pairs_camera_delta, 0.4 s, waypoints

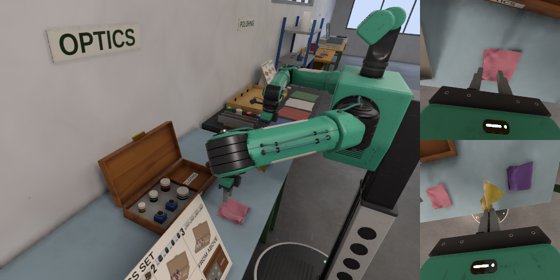R 271 -33 1251, -7 87 48, 46 -40 79, 2. L 75 240 1074, -5 87 49, 45 -41 79, 33. Base. Camera 829, 6 -87 -48

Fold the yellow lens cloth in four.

R: position x=+7 y=+1 z=+9 rotation rx=+0.4 ry=-6.1 rz=-3.4 grip=-2 | L: position x=+0 y=+0 z=+0 | base forward=+0 left=+0 turn_left=+0.0
